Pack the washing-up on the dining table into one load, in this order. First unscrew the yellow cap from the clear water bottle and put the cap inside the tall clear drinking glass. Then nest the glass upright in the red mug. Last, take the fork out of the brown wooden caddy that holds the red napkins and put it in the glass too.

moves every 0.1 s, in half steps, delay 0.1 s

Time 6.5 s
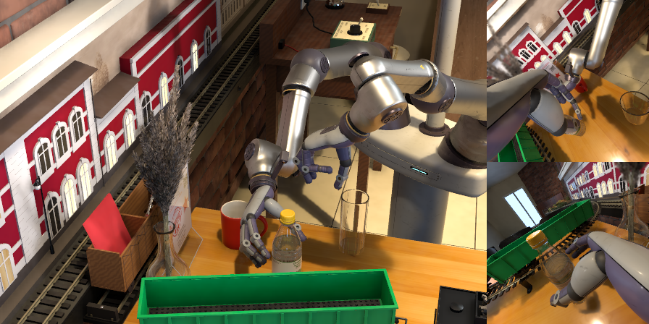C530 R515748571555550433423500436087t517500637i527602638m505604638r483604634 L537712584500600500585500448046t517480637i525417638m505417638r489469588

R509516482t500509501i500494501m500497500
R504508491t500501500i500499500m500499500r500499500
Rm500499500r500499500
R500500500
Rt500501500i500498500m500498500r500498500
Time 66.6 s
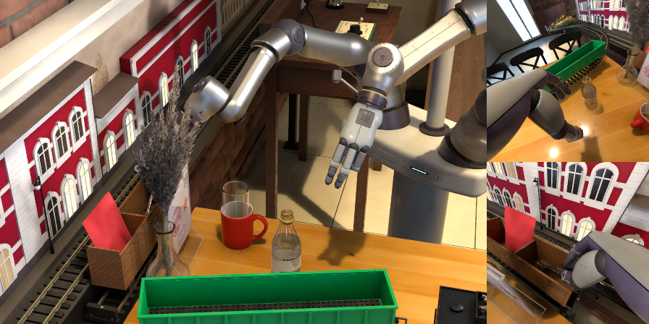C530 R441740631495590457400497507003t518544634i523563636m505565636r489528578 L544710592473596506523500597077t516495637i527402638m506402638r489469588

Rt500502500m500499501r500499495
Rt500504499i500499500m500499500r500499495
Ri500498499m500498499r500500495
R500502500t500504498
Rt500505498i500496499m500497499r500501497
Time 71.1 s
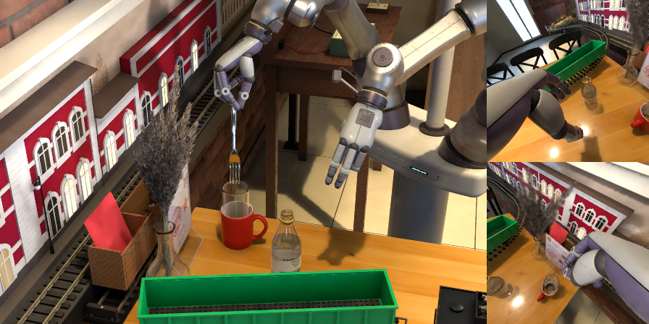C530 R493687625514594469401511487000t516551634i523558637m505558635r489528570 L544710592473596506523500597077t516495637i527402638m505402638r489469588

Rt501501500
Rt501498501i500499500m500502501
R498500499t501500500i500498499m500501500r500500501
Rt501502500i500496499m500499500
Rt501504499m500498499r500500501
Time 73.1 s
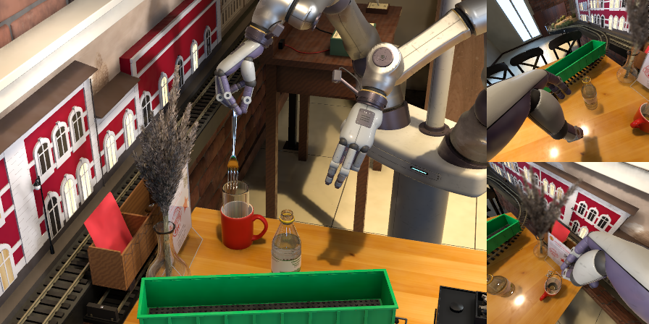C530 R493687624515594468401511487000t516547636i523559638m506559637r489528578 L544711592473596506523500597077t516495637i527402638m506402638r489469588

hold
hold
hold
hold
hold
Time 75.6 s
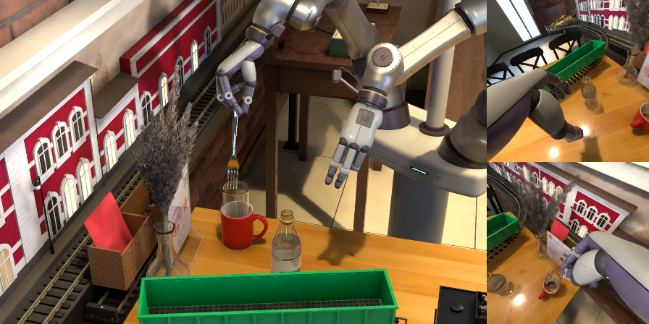C530 R493688626515594468401511487000t516547636i523559638m505559637r489528578 L544711592473596506523500597077t516495637i527402638m506402638r489469588

hold
hold
R502504507
R505508515
R507512520
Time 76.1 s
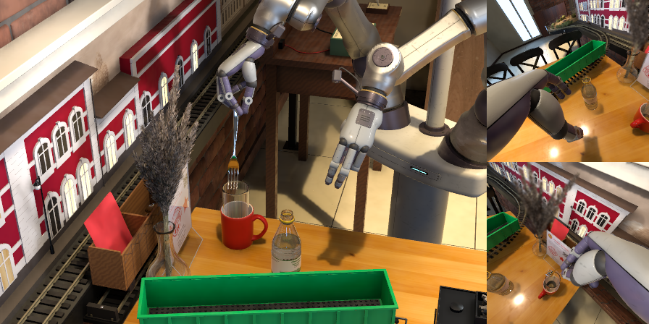C530 R494690628515594468401511487000t516547636i523559638m505559637r489528578 L544711592473596506523500597077t516495637i527402638m506402638r489469588

R508520518503500499500
R503532499509500499500
R498546478515500499500
R496558466518500498500
R496568466519500496500
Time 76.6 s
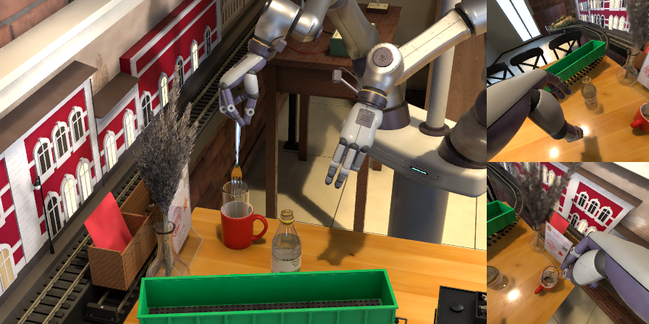C530 R494700626516596478402513488000t516547636i523559638m505559637r489528578 L544710592473596506523500597077t516495637i527402638m505402638r489469588

R495576468518500498500
R496576473515500499500
R497562480509500499500
R498546489504500500500
R500532496
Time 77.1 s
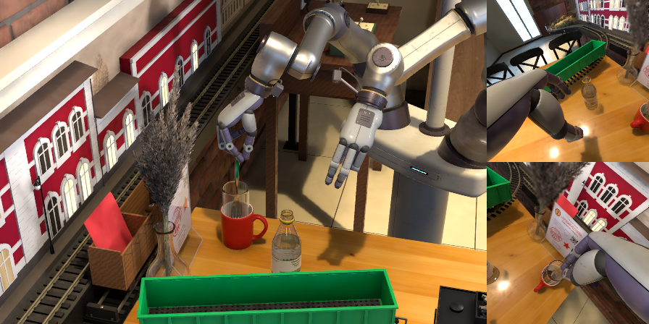C530 R493719620517598489402516490000t516547636i523559638m505559637r489528578 L544711592473596506523500597077t516495637i527402638m506402638r489469588

R501524498
R500516500500500500500
R500510500
R500506500t501496501i500503500m500504500r500501503
Rt501486501i501511500m500512500r500501507
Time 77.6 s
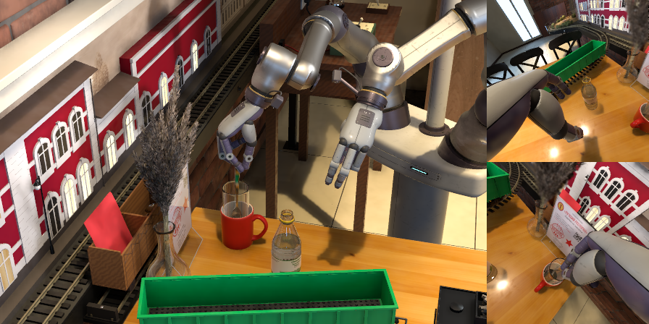C530 R494722620517598490402516490000t516547636i523560638m505560637r489529579 L544710592473596506523500597077t516495637i527402638m506402638r489469588

Rt501480501i502519501m500517501r500502509
Rt500483501i501515500m500515501r500502507
Rt500490500i501509499m500509500r500501504
Ri500502499m500502500
hold
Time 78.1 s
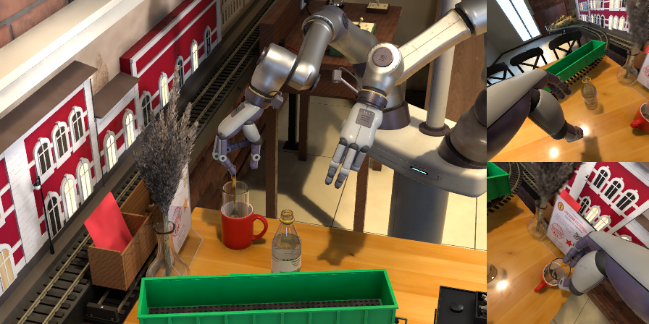C530 R493722620517598490402516490034t517527637i525578638m506578638r489531588 L544710592473596506523500597077t516495637i527402638m506402638r489469588

Ri500499500
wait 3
R500484500t500494500i501506500m500506500
R499466502497500501500
R501450503495500502500
R502440505495500502500i500501500m500501500
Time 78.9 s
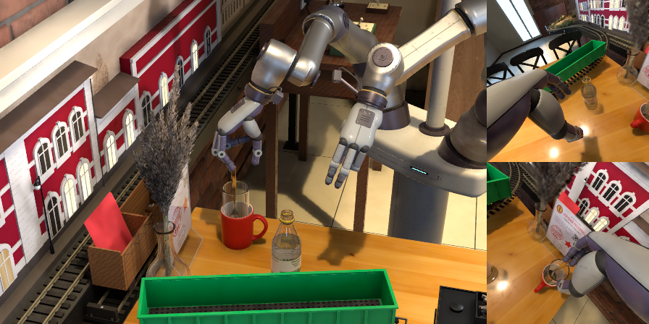C530 R493717620517598488402516490044t517522637i525582638m506582638r489531588 L544710592473596506523500597077t516495637i527402638m506402638r489469588

R512438520495500502500t500494500i501506500m500506500
R522444543t500492500i501507500m500507500
R532452566
R540464580500500500500
R540472580t500499500
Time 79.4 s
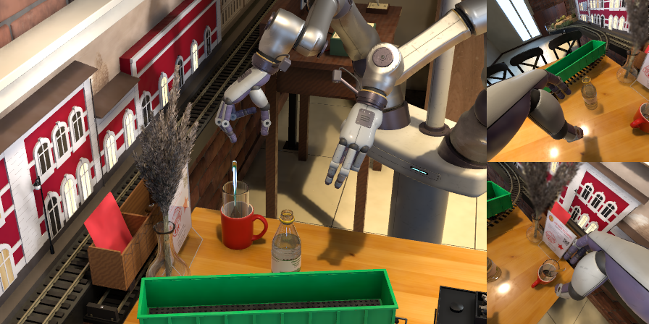C530 R500701633515598485401513489059t516513637i526589638m505589638r489531588 L544711592473596507523500597077t516495637i527402638m505402638r489469588

R535476569
R529482554
R521486540
R511494521
hold
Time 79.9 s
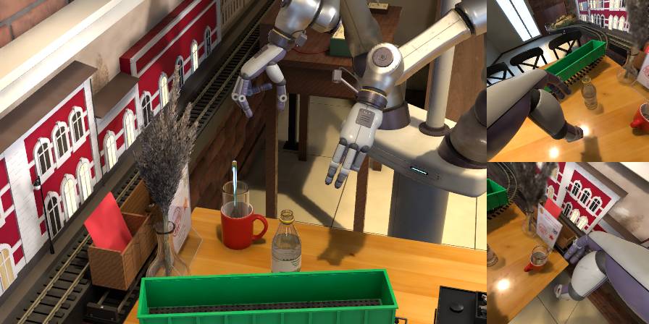C530 R507697646515598485401513489060t516513637i526589638m506590638r489531588 L544710592473596507523500597077t516495637i527402638m505402638r489469588

hold
hold
hold
hold
hold
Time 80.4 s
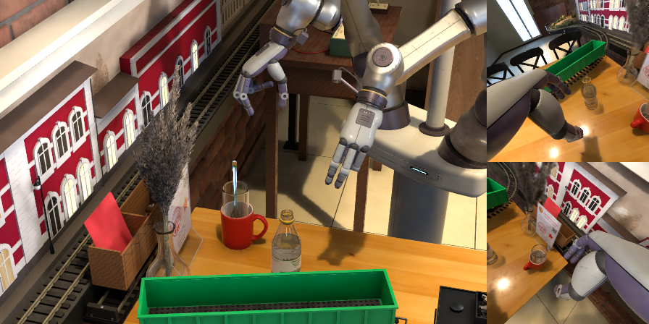C530 R507697646515598485402514489060t516513637i526589638m506590638r489531588 L544710592473596506523500597077t516495637i527402638m505402638r489469588

hold
hold
hold
hold
hold
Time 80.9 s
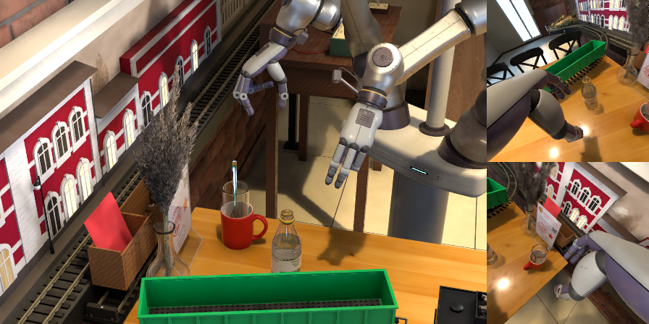C530 R507697646515598485402514489060t516513637i526589638m506590638r489531588 L544711592473596506523500597077t516495637i527402638m505402638r489469588

done
